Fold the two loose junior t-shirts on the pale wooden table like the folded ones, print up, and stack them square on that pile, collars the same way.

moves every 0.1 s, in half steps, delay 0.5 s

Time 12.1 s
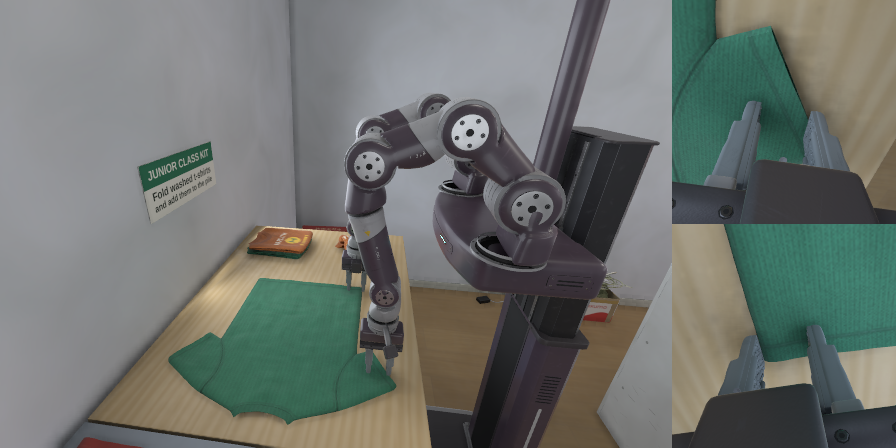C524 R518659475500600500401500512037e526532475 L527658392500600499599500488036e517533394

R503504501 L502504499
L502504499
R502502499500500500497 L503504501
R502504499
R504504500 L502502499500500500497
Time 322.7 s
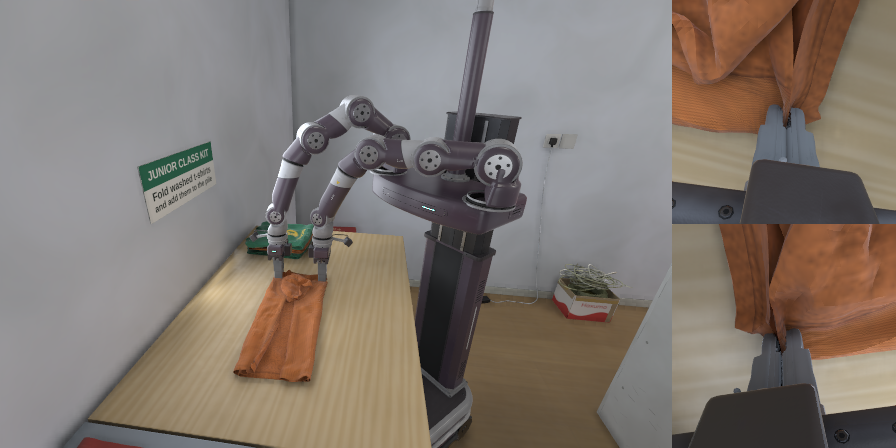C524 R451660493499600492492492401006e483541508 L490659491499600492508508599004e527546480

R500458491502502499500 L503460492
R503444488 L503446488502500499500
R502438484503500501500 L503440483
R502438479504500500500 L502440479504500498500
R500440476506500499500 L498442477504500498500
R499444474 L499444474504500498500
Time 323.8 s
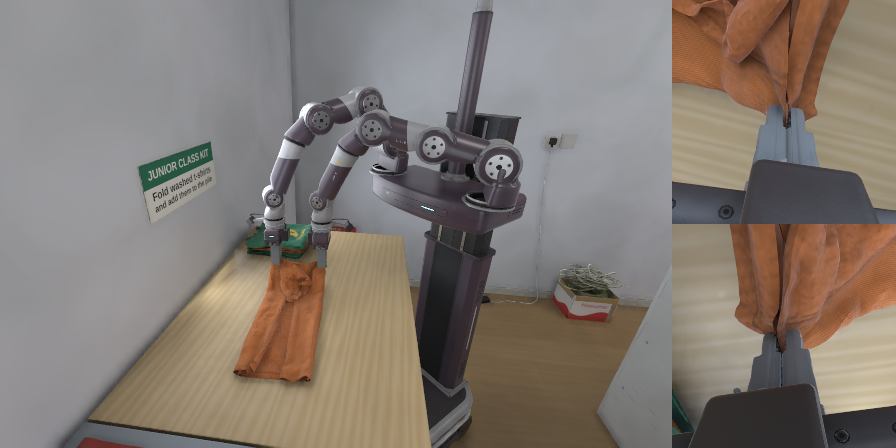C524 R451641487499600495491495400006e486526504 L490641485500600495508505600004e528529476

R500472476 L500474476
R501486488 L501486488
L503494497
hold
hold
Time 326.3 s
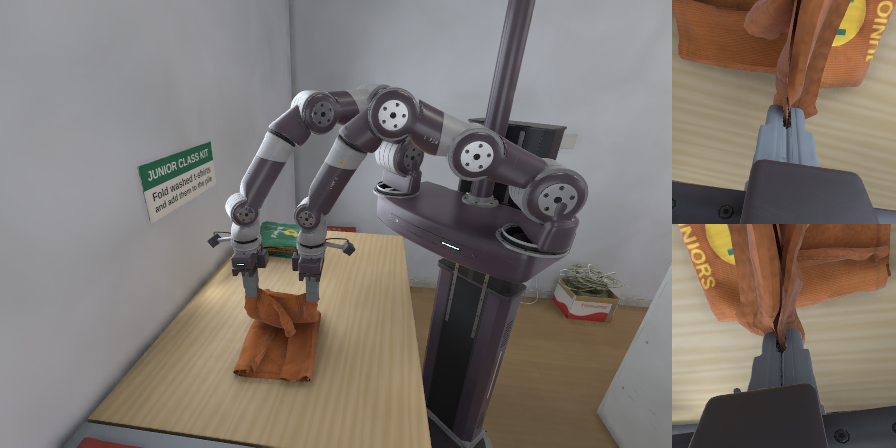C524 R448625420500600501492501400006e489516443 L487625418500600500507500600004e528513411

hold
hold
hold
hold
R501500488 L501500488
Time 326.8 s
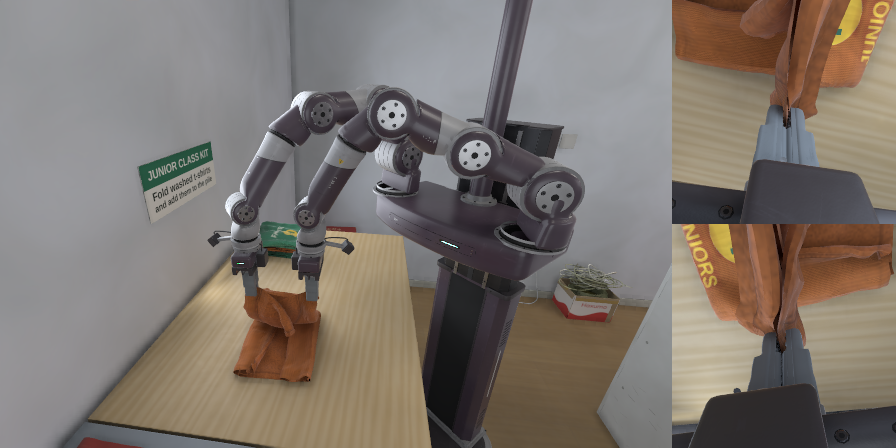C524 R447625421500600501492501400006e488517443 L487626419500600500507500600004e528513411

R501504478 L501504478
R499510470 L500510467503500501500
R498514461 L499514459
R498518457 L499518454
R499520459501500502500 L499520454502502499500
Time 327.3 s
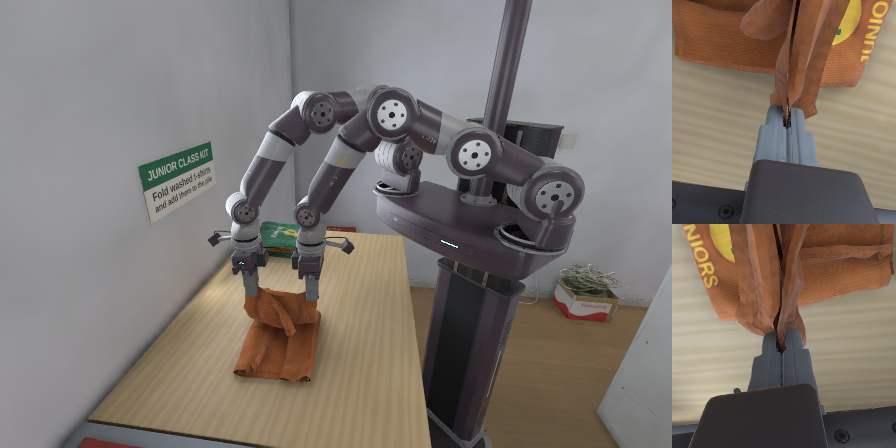C524 R447625421500600500492500400006e488516443 L487625419500600500507500600004e528513411

R499522463 L499524459503502501500
R500526465502500499500 L499528463503500501500
R500530465 L500530465503500501500
R499534470501500502500 L500532467503500501500
R500536471501500502500 L499534470504500500500
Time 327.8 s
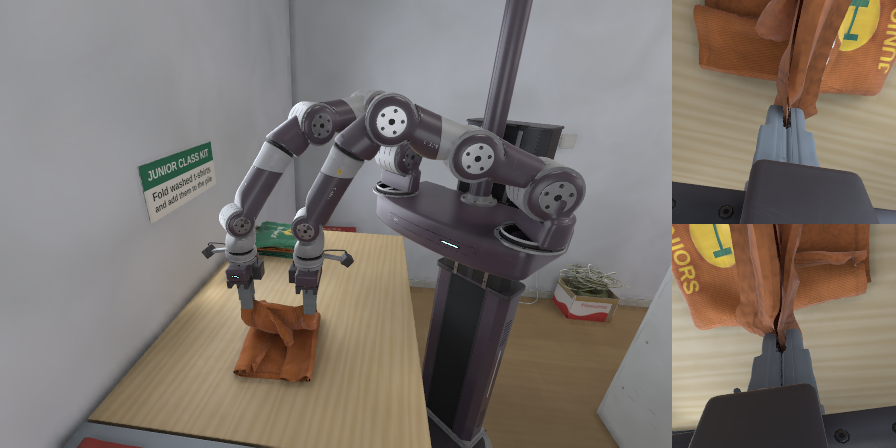C524 R446629412500600501492501400006e488522438 L486629409500600501508499600004e526515405

R501536473503500501500 L500538471
R500538476503500501500 L501540473503500501500
R499540478 L503540477504500500500
R502544484503500501500 L502542484504500500500
R502544490 L501542488504500500500
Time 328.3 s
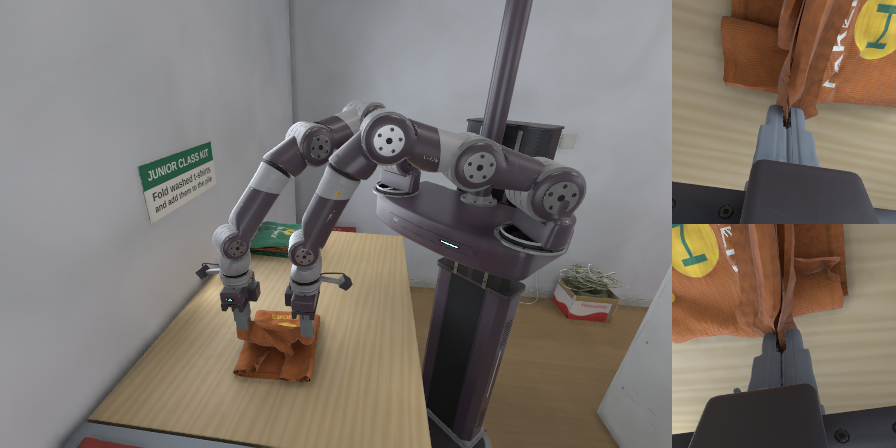C524 R446638403500600503492503400006e487532432 L485638399500600504508496600004e523522397

R503536497 L502536495
R502524499501500502500 L502524499503500501500
R503512501 L503512501
hold
hold
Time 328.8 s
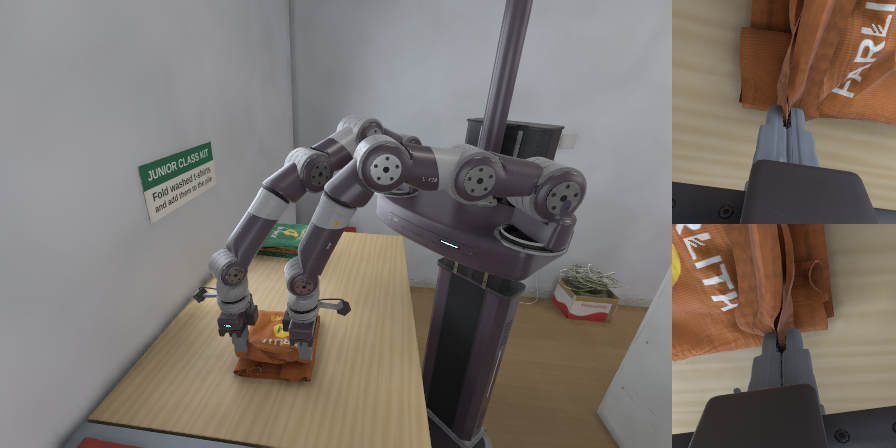C524 R445650397501600505492506400006e486546427 L484649393501600508508492599004e521533391

hold
hold
R502498495500498500511 L502498495500498500512
R501498487499498498519 L501498487500498500521
R501498478493500499500 L501498478496500502500
R500496471487500501500 L501498473495500502500
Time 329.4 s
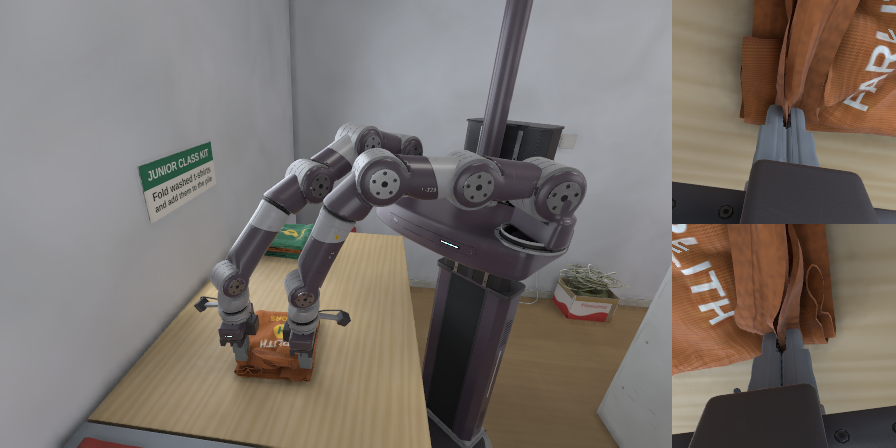C524 R445654397500600506492506401006e486552426 L484654393501600510508490599004e520539390

R500496471486500502500 L500496471494500501500
R500498471487500501500 L499496470494500501500
R500498471489500500500 L499498470494500501500
R499498470490500502500 L500500471494500501500
R498494472490500502500 L500496471494500501500
R499490474489500500500 L500490471
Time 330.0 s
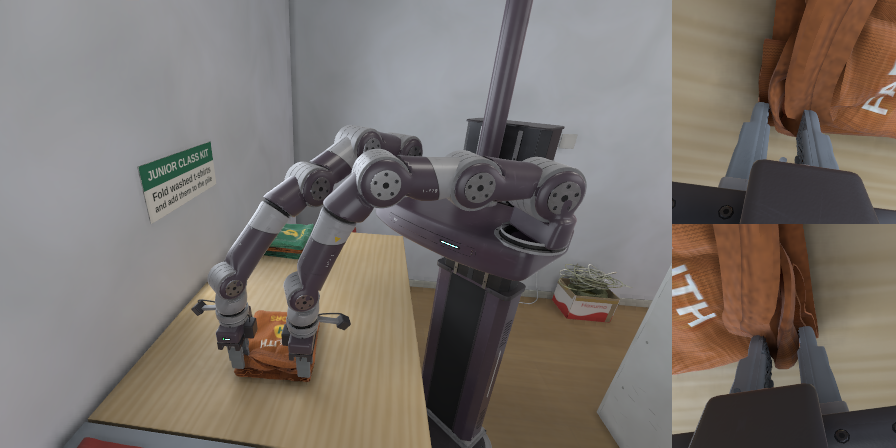C524 R445654392501600501492501400025e486553426 L484654389500600508508492599025e521538388

R501484478492500501500 L501484478496500502500
R502478484494500501503 L502478484496500500503
R501472493 L501474493
R500470500500500500500 L502470499500500500500
R502470505 L502468504
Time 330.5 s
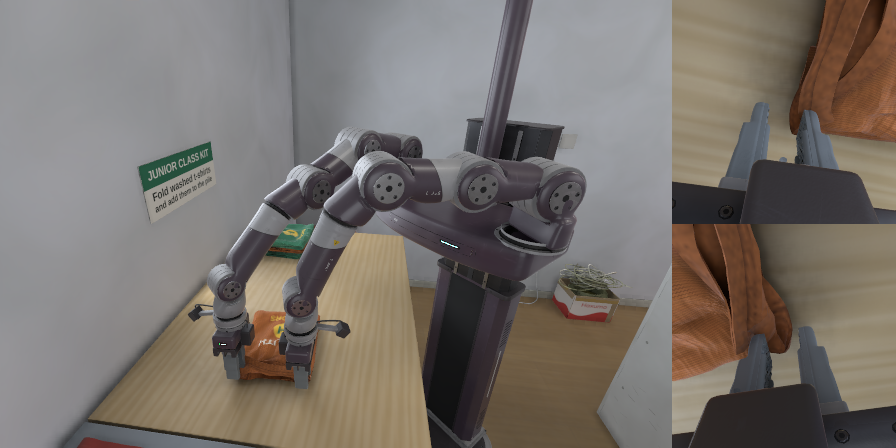C524 R444654384500600491493491401025e487555425 L483654381500600502508498600025e521539385

R504468505502500499503 L502470504
R502468504 L504470505502500499500
R502470505503500501500 L502470505502500499504
R503470507504500500500 L502470505
R503470507504500500500 L501470508503500501505
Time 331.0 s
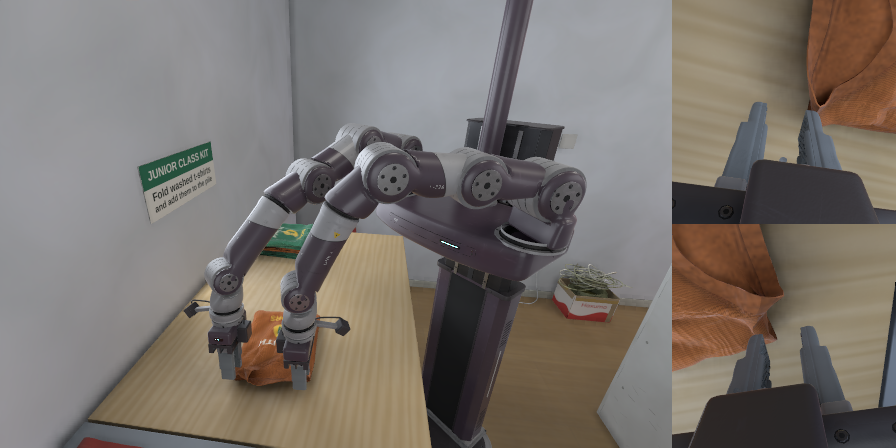C524 R444648381499599487493487401028e487551425 L483648377500600500508500600028e522534383

R502470510504500500500 L503472512
R504472514506500499504 L504472514502500499500
R505472515 L504474514502500499500
R505474515504500498500 L504476514
R504480514504500498500 L503478512502500499503
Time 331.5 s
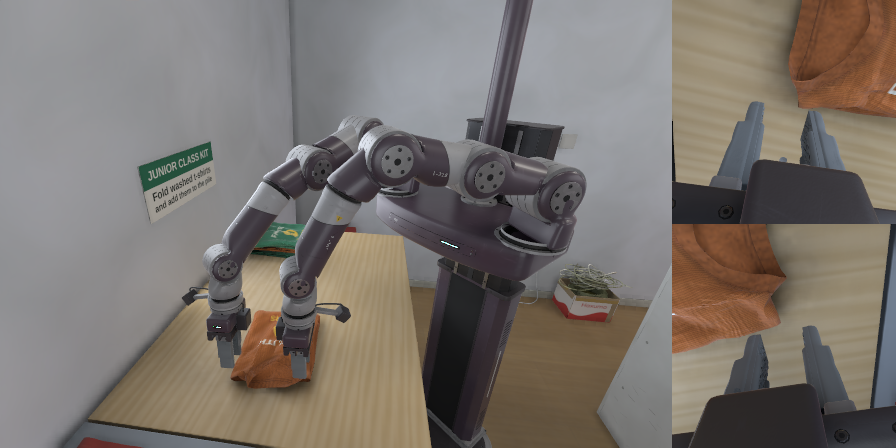C524 R444641382499599489492489401031e487543425 L483640378500600501507499600032e523527384

R502484510504500500500 L502484510
L502492505
hold
hold
hold
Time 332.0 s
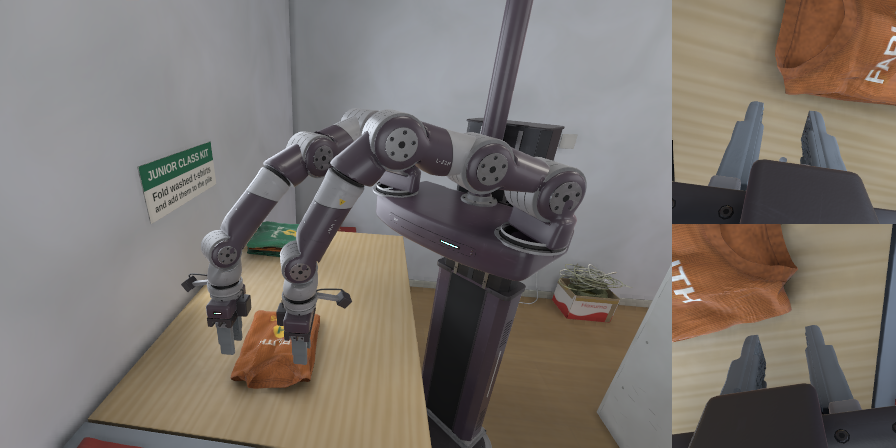C524 R444634385500600493492493401035e488536426 L483634381500600503508497600033e524521386

R503494516500500500503 L503496516
R505490535500500500506 L503492536498500501504
R505488555 L504490557496502502500
R505490570498500501503 L504492573494500501503
R505492579 L505494579494500501500
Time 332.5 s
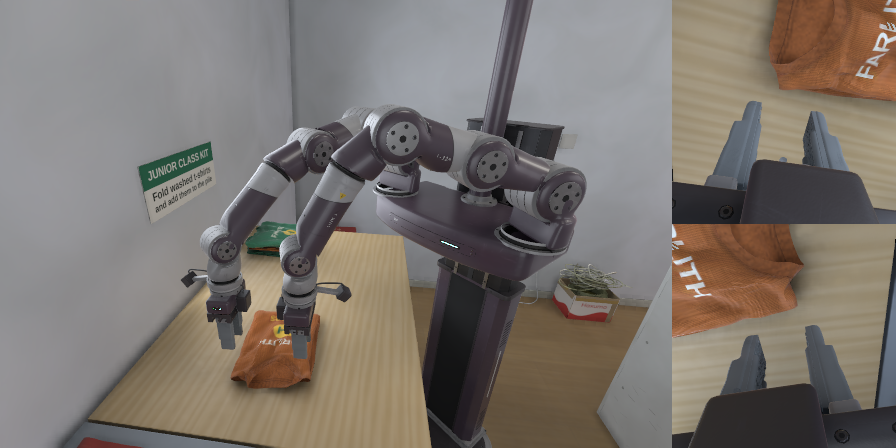C524 R444632387500600495492495400035e488535426 L483632383500600504507496600036e525519386

R505496579500500500503 L503496580494502501503
R504498577 L503498580494502501500
R504502577500500500500 L504502577496500500500
R504508577497500499500 L506508576496500500500
R505514575497500499504 L503516575495500502504
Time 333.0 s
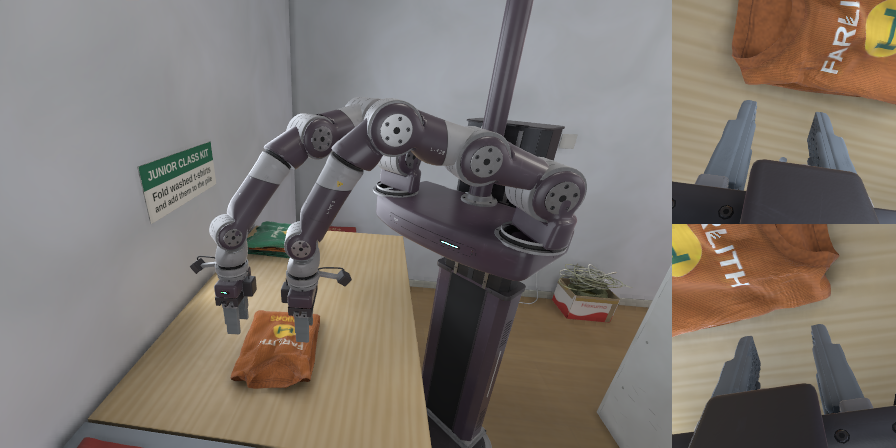C524 R445630399499600493492493401044e487528432 L484630396500600500508500600043e525517395

R504520573498500501500 L505522575495500502500
R503524571498500501500 L503524571496500500500
R504522557 L503522556
R503516540498500501500 L504516538498500501500
R505508520 L503508521
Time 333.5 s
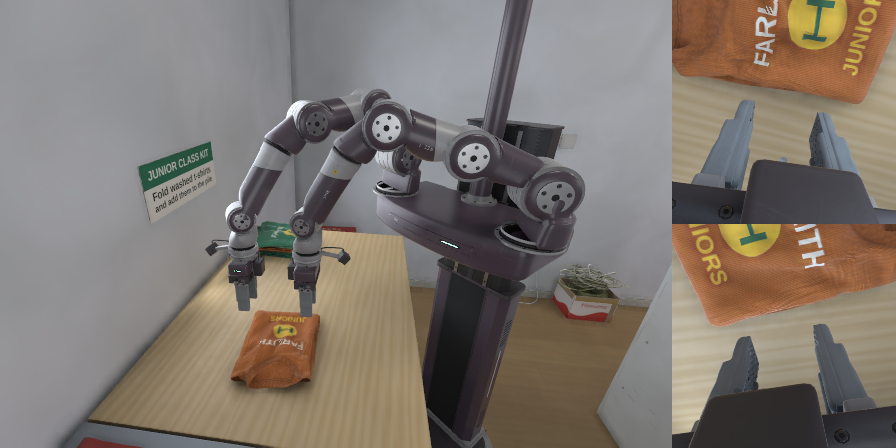C524 R445632420500600492492492401051e486522444 L484632417500600494508506600050e526519410

hold
hold
hold
hold
hold
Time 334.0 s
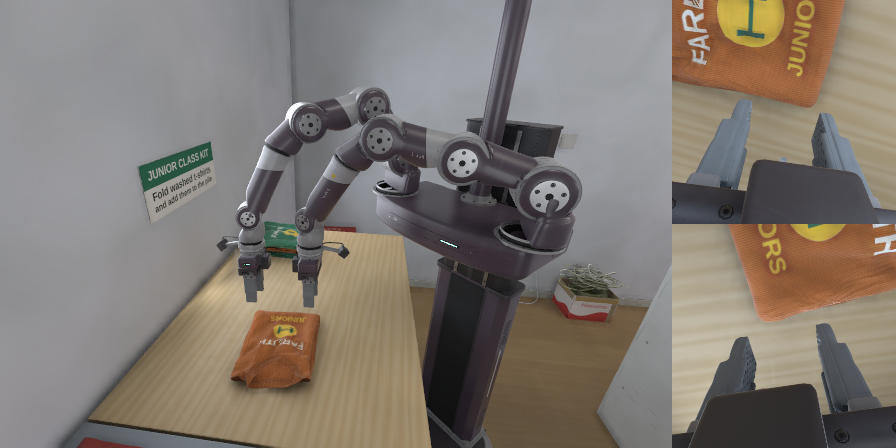C524 R445638436500599489492489401051e483523453 L484637432499600490508510599050e526527423

R503504501 L503506503
R503512503 L507514506498500501500
R506522504498502501500 L509524509
R506530504 L508532512496500502500
R504534505498500501500 L507534510496500500500
R503536503498500501500 L506536508
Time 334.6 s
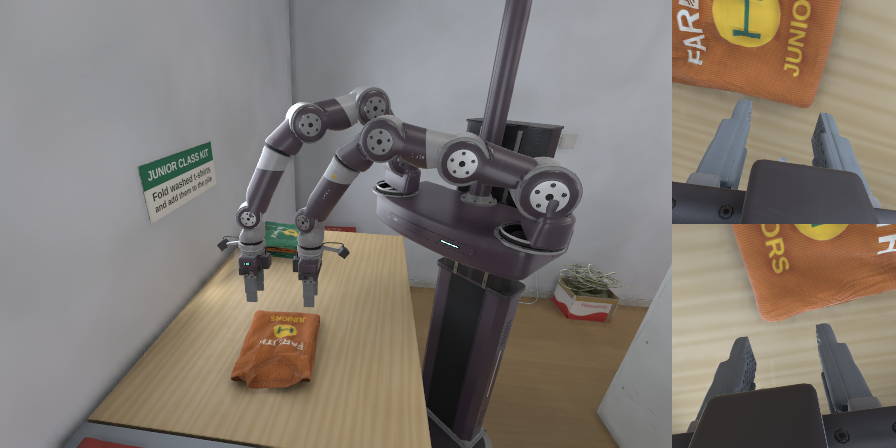C524 R445638436499599490492490401051e483523454 L484638433499600491508510599050e526527423

R504534500498500501500 L504536505498500501500
R504536500498500501500 L505536502
R504536500498500501500 L504536500
R504534500 L504536500
R503528501498500501500e529552511 L502528499498500501500e500520500
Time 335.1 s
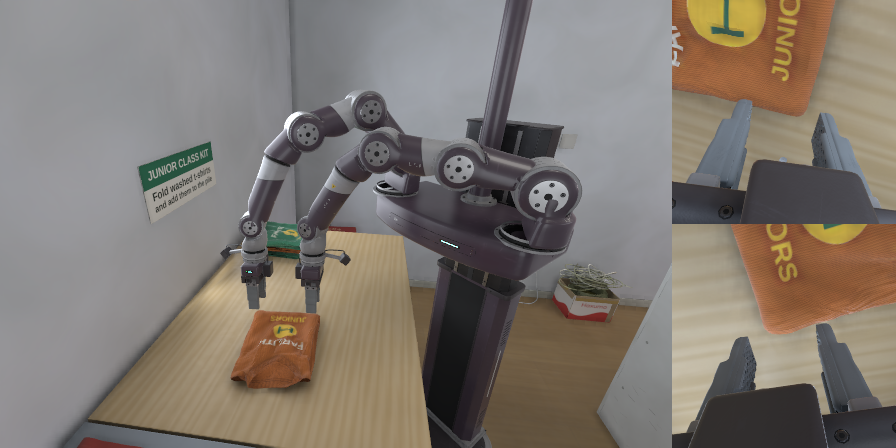C524 R445646437499599488492488401051e481529454 L485645436499599488508512599050e526534426

R503520501 L502520499
R503508501
L503502501
hold
hold
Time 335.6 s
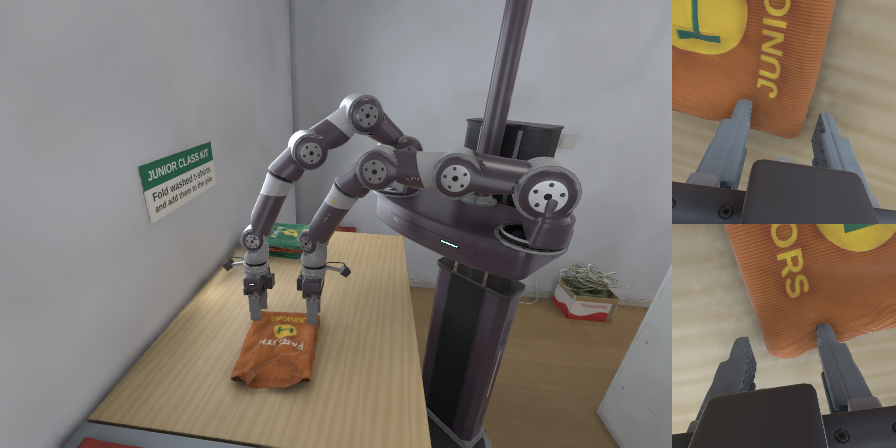C524 R446656437499599487492487401051e483540455 L486656436499599487508513599050e526544427

hold
R502500499 L502500499
R502502499 L502502499
R504502498 L504502498
R504502498 L504504498
R504504498
L504502498
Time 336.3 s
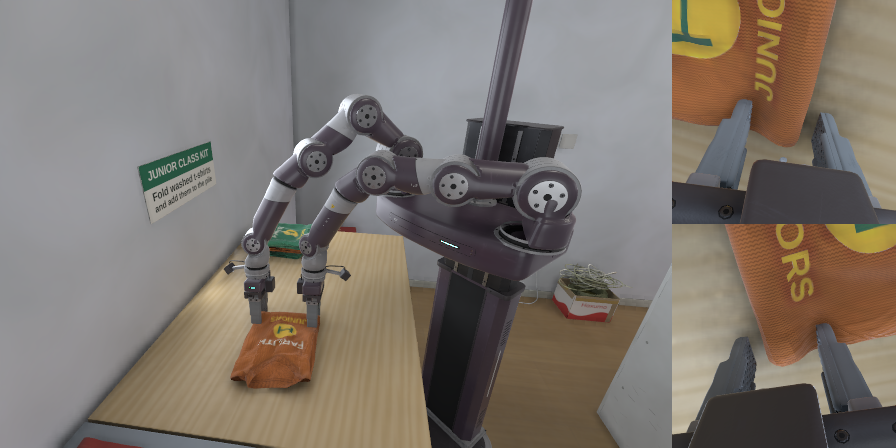C524 R446658437499599486492486401051e486545457 L486658436499599486508514599050e526547428

R502502499 L502502499
R502502499
R503502497 L502502495
R501500493500500500494 L501502493500500500495
R500500491 L502502490
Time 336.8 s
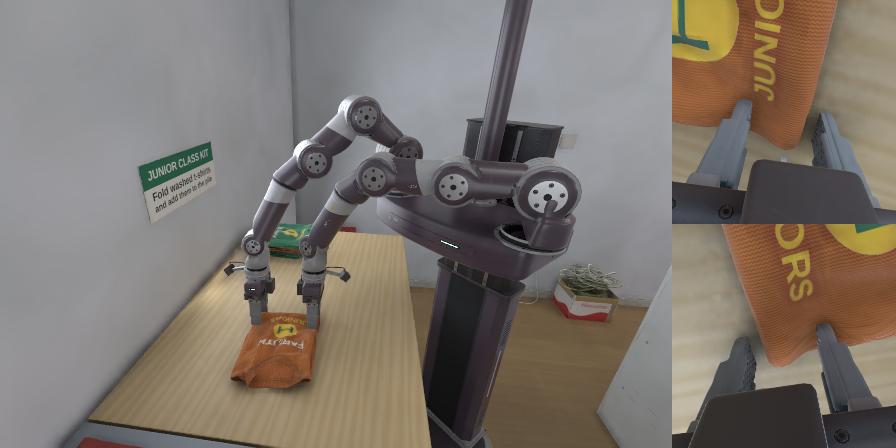C524 R446659437499599486492486401051e486546456 L486659436499599486508514599050e526548428

R500500489500500500489 L502502490500500500494
R500500491 L502500490
R501500493501500502494 L503500492500500500494
R501500493 L503502492
R503502492500500500494 L503502492502500499494
